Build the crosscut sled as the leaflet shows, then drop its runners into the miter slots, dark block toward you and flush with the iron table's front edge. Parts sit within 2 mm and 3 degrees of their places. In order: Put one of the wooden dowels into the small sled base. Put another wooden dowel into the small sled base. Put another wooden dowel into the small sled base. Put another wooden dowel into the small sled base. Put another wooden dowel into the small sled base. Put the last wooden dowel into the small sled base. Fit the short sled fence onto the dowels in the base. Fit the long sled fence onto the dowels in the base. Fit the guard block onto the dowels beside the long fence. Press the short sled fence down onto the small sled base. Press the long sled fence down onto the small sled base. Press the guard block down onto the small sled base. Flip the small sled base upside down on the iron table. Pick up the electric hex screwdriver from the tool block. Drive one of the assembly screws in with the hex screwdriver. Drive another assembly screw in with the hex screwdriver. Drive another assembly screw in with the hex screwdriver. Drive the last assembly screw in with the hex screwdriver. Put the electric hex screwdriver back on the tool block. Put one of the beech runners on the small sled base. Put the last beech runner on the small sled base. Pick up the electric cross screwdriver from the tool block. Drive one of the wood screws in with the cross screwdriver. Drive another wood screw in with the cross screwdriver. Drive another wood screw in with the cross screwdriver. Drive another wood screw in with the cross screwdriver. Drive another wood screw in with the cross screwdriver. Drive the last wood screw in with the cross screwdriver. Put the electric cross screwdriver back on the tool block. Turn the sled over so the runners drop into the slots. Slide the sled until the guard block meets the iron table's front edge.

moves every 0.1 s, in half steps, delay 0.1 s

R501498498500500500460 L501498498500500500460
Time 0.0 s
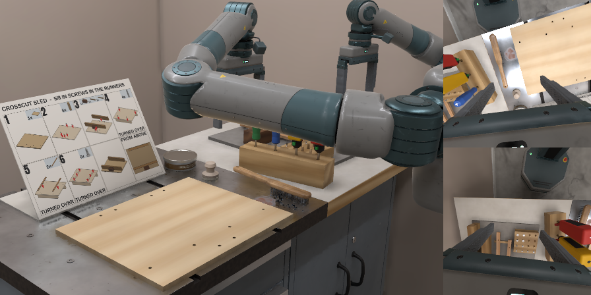C519 R602604663500600500425500434128e677573678 L514602607500600500425500433128e487562531

R501498498500514500460e504484500 L501498498500484500460e501484498
R501498498500538500460e516458499 L501498498500462500460e500456487
R502498496500560500460e526432497 L502498496500440500460e503428481
R502496496502570501460e528422494 L502496496500430500460e505430482
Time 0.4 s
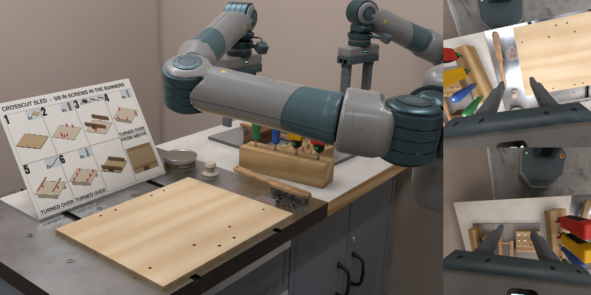C519 R602605663500600500417500444060e678570678 L513603607500600500435500424054e487560530

R502496496500572500471e529422492 L500496496500428500460
R501496498500572500500e518434491 L499498497502428501470
R500498500499572502500 L499500497502428501500
R499498497499572502500 L501500498502428501500
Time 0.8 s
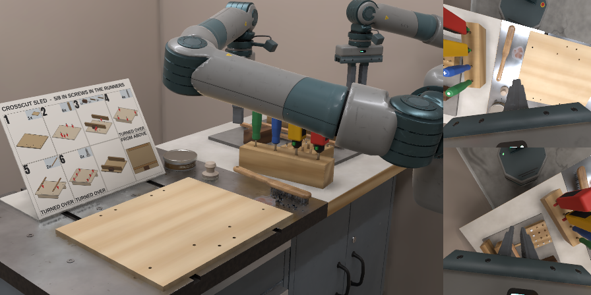C519 R602604663501600500401501484018e683557677 L514602607500600500472500404000e487550528

R501498498500572500500 L501498498501428498500
R502498496500572500500 L501498498500428500500
R501498498502566501500 L499498497500434500500
R499498497502556501500e501490498 L502498496500444500500e502490501
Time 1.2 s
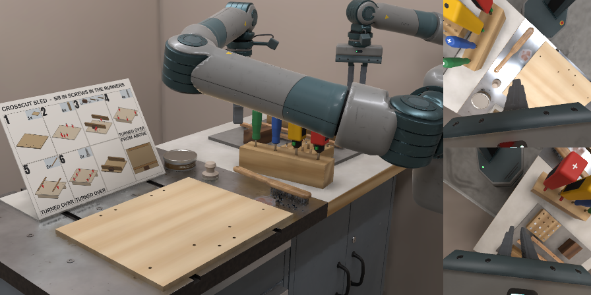C519 R602604663500600500404500527018e684554676 L513603607500600500516500401000e487549527

R501498498500538500500 L502496496500462500500
R502498496500520500500 L502496496500480500500
hold
hold
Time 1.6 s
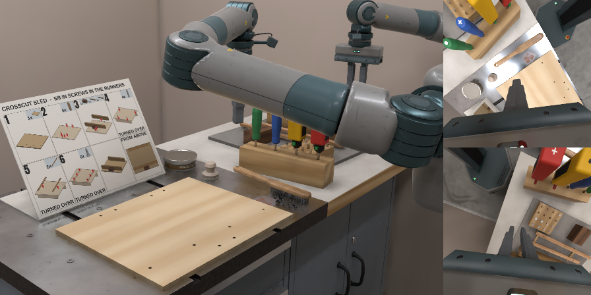C519 R602604663500600500412500547018e684553676 L514602607500600499537500407000e488547527

R499498497500500500500
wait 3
R502496496 L502498496
hold
hold
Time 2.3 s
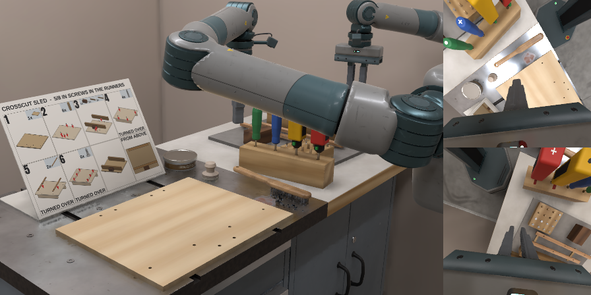C519 R602604663500600500412500547018e684553676 L514602607500600499537500407000e488547527

R500496496 L500498496
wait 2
L501496498
R501490498e497494501 L501490498e501494503
R501476498e497482501 L501476498e501480503
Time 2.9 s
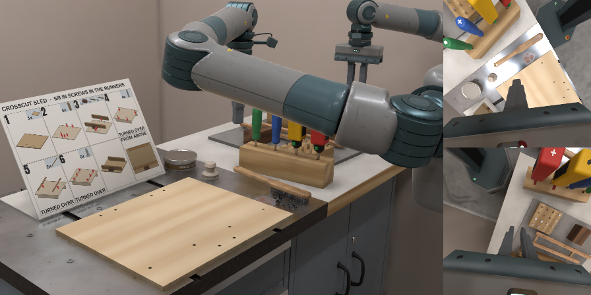C519 R602604662500600500412500547018e684553676 L514602606500600499537500407000e488547527

R501460498e497464501 L502460496e499464502
R502444496e496452500 L502444496e501452503
R502436496e496446500 L502436496e501446503
R502436496e496446500 L501436498e503446504
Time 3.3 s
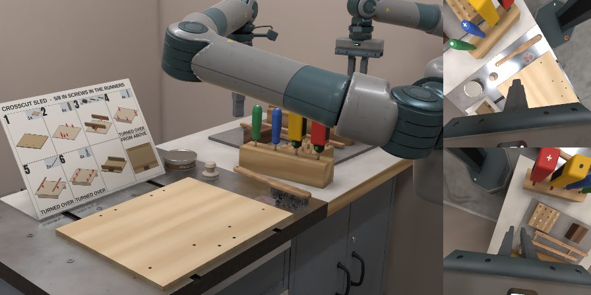C519 R602598662500600500412500547018e684547676 L514597606500600500537500407000e488542526

R501444498e496450500 L501444498e501450503
R501450498e496452500 L501450498e501454503
R501452498e495456502 L501454498e499456502
R500448496e495452502 L501448498e499452502
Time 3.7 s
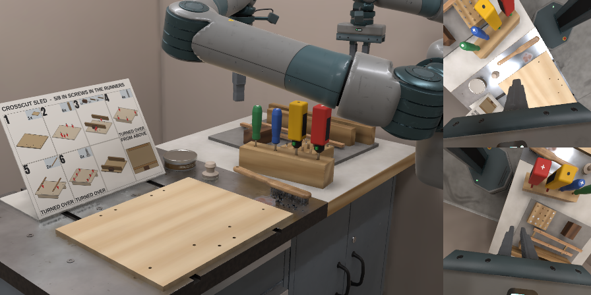C519 R602588662500600500412500547018e684538676 L514586606500600500537500407000e488532527

R500446496e495448502 L501444498e499450502
R502442496e496444500 L500442496e501448503
R501446498e496450500 L500446496e501452503
R501450498e496454500 L500452496e501456503
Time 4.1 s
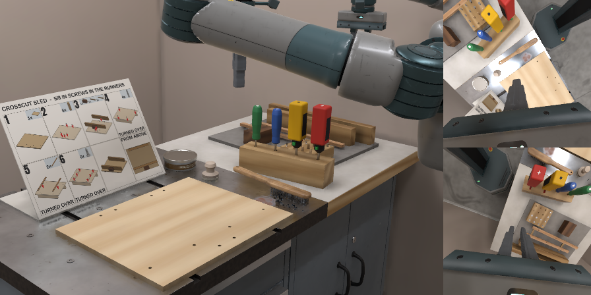C519 R602579662500600500412500547018e684529676 L514577607500600500537500407000e488523527

R501456498e495458502 L501456498e501458503
R501464498e496460503 L501464498e498462504
R502476496 L501476498e498476504
Le499490502
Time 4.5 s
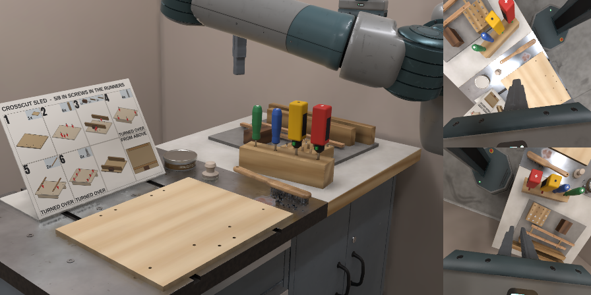C519 R602571662500600500412500547018e684521676 L514570606500600500537500407000e488515526

hold
hold
hold
hold
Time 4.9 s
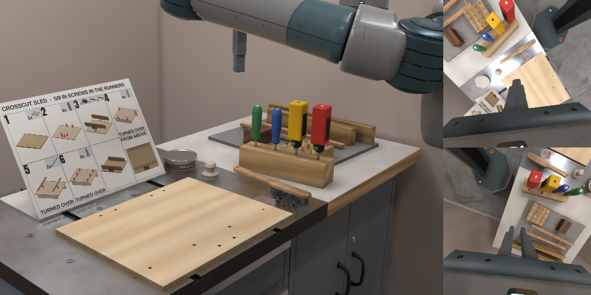C519 R602570662500600500412500547018e684519676 L514569606500600500537500407000e488513526

hold
B501501505
R499498497 B502503515
B503505528
B505507541
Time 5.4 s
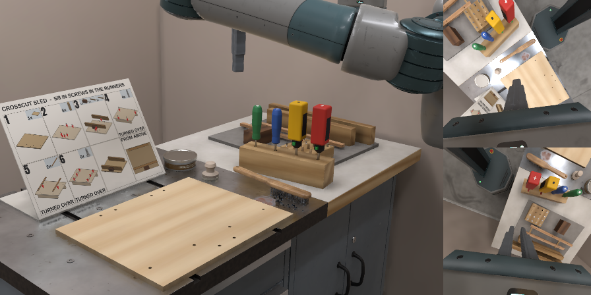C519 R600570662500600500411500546018e681519676 L512568604500600499538500408000e487513524

B507509552
B508511562
B508512570
B508513576
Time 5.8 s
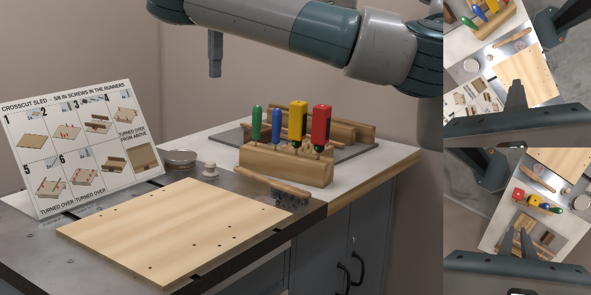C519 R575570654500600500406500533018e654519680 L496569585500600499551499414000e483513501

B509514579
B509515581
B509514580
B509513576
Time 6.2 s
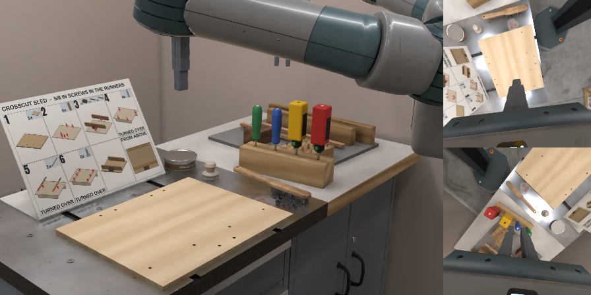C519 R540570634500600500401500511018e611519677 L479568549500600499569500428000e484513465

B509512570
B508511563
B506510554
B505507542
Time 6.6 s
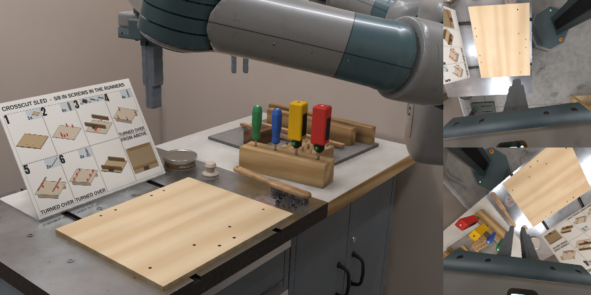C519 R512570609500600500400500491018e573519666 L469569514500600500582500443000e492513433

B504505530
B502503517
hold
hold
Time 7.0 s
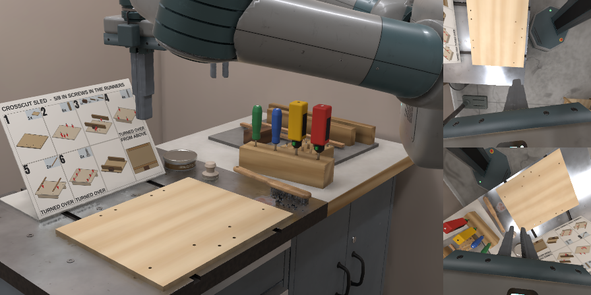C519 R501570596500600500402500481018e556519659 L468569497500600500587500451000e498513419

hold
hold
hold
hold
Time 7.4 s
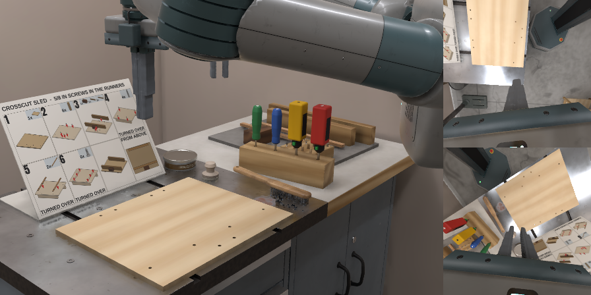C519 R501570596500600500402500481018e556519658 L468568497500600499587500451000e498513419

hold
hold
hold
R513486509500514500500 L499512479500478500500
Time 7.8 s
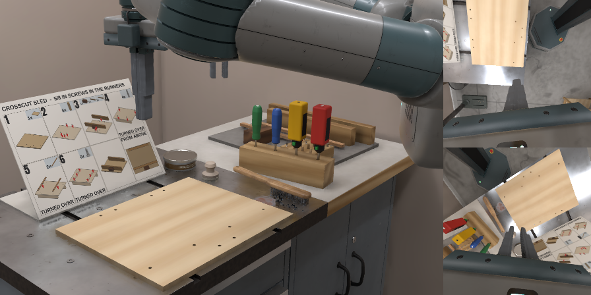C519 R501570596500600500402500481018e556519659 L468569497500600499587500451000e498513419

R526478520500530500500 L494526459500454500500
R540484531500550500500 L490536444500436500500
R550502539500562500500 L492536440500432500500
R556514544500570500500 L492536440500432500500
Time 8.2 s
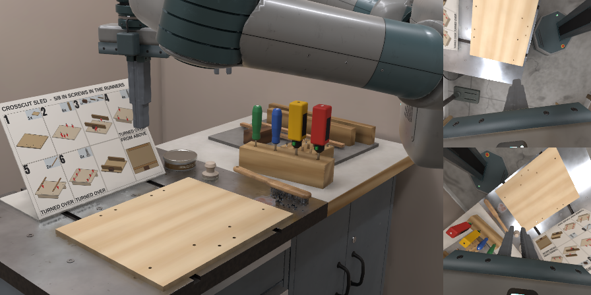C519 R504568599500600500400500496018e560518661 L467572492500600499596499470000e499515414

R557520547500572500500 L489538441499432502500
R556520548500572500500 L489538443499432502500
R556520548500570500500e567510531 L489538443500432500500
R557520547501570498500 L489538441502432501500
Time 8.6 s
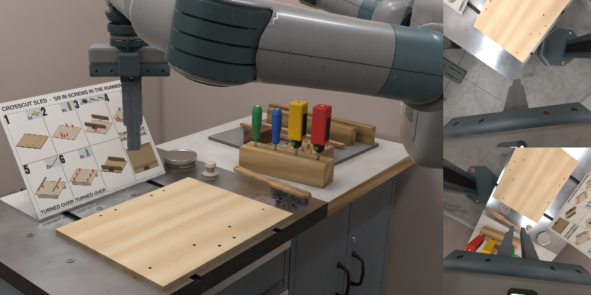C519 R514571607500600500407500538018e571521667 L465579482500600499599500511000e502519406

R558518545501570498500 L489538441502432501500e521512459
R558520545500572500500 L490538439499432502500e519516462
R557518547500572500500 L491536442500434500500e516518468
R556518548500572500500 L492532449500442500500e514518471
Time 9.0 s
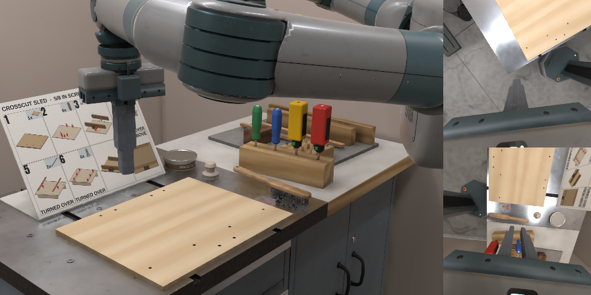C519 R523575616500600500431500573018e584523673 L462586472500600500586500550000e506521399

R557520547500570500500 L494526459500452500500
R555520546500570500500 L496516473499470502500
R557520547501570498500
R557518547501570498500
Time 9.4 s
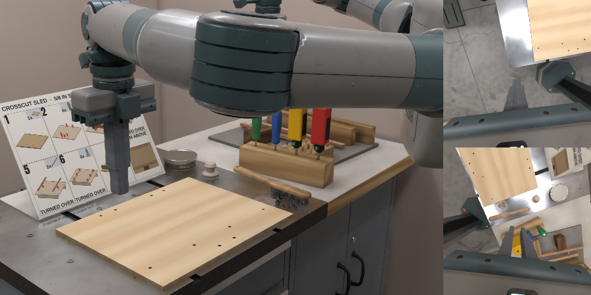C519 R533579624500600500468500595018e598527677 L461591464500600500567500574000e509524394

R557520547501570498500
R557520547500572500500
R557520547500572500500
R557518547500572500500
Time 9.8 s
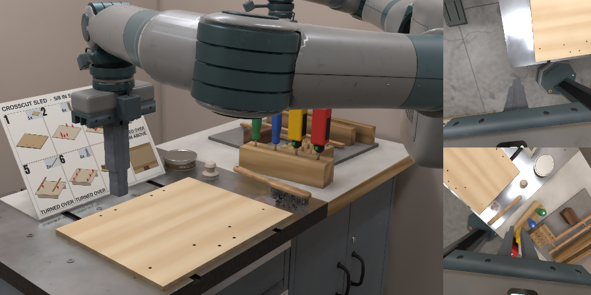C519 R542582632500600500511500599018e612532678 L461591464500600500566500575000e509524394

R555518546500570500500
R555518546501570498500
R555520546501570498500
R557520547501570498500
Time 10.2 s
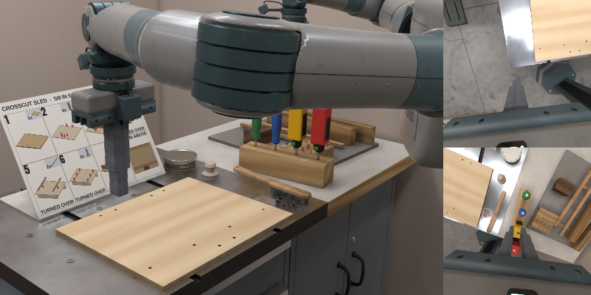C519 R552586641500600499552501586018e626536678 L461591464500600500566500575000e509524394

R555520546502570501500e572526487 Le498500504
R553518542502572501500e564524485
R548518538502572501500e555522485
R540518531500572500500e549516487
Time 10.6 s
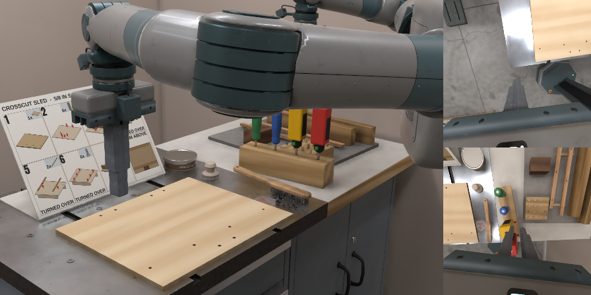C519 R561590649500600500583500556018e640540676 L461591464500600500566500575000e509524394

R536522527500570500500e540514487 L501500498
R534532526501570498500
R534544526501570498500
R529560522501570498500
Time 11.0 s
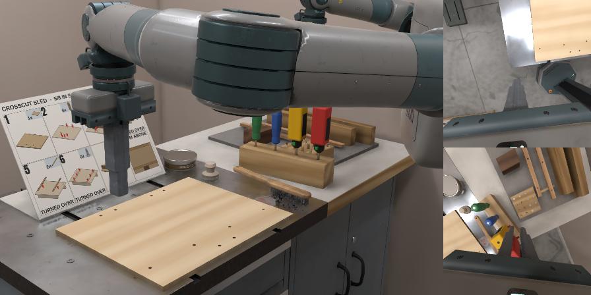C519 R567594655500600500599500516018e649543674 L461591464500600500566500575000e509524394

R521570515502570501500
R513576506502570501500e517508493
R506576501502572501500
R503572499500572500500
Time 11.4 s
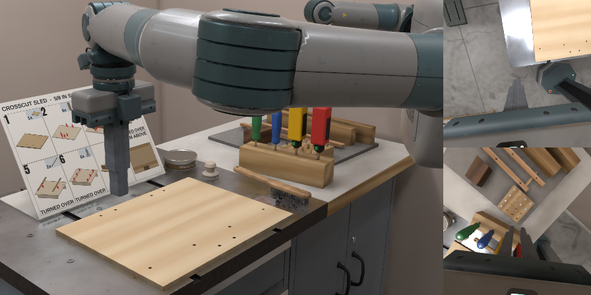C519 R571606658500600500597500474018e655544671 L461591464500600500566500575000e509524394

R503572499500568500500
R501566498499556502500
R502564496501540503500
R501556498502522501500
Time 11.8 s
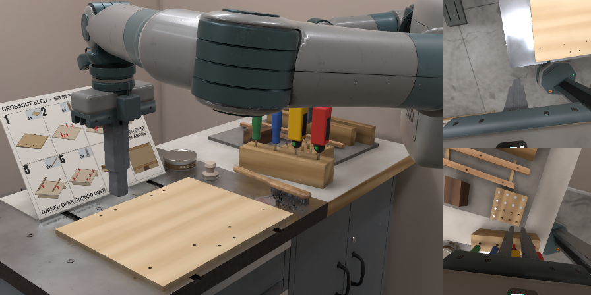C519 R571619658501600500578499438018e655544671 L461591464500600500566500575000e509524394

R504548497500510500500
R501530498
Re497506501
hold
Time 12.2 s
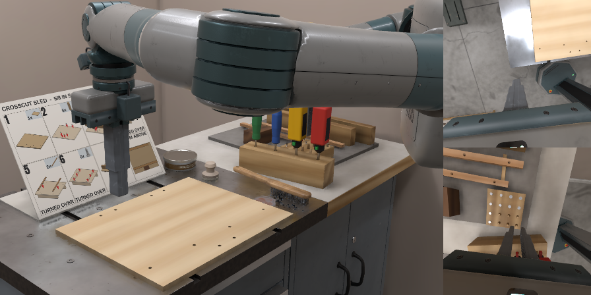C519 R571628658501600500571499430018e654543672 L461591464500600500566500575000e509523394

hold
hold
hold
R502524501
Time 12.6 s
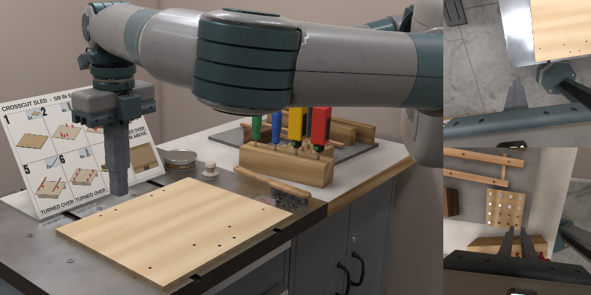C519 R571629658500600499571500430018e654544672 L461591464500600500566500575000e509523394

R501548503502498501500
R502564501
R502558501
R503536499
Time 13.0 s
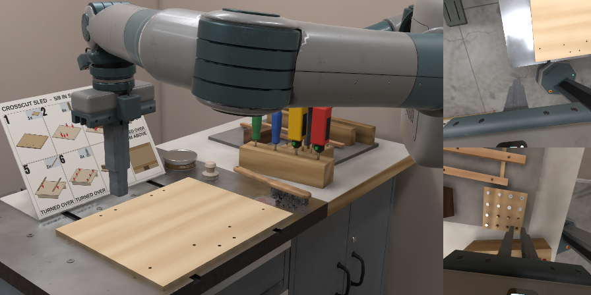C519 R571637659500600500572500431018e652544673 L461591464500600500566500575000e509523394

R503516499
hold
R502498496500500500491
hold
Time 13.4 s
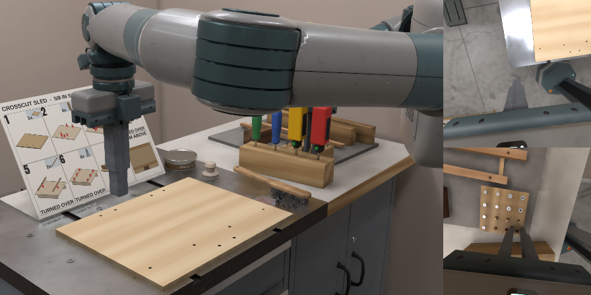C519 R571640659500600500572500431018e650543673 L461591464500600500566500575000e509523394

hold
hold
R501498498500500500491
hold
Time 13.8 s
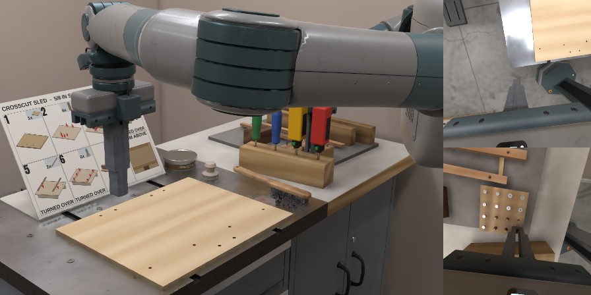C519 R571640659500600500572500431006e650543673 L461591464500600500566500575000e509523394

hold
hold
R503484499
R503472499
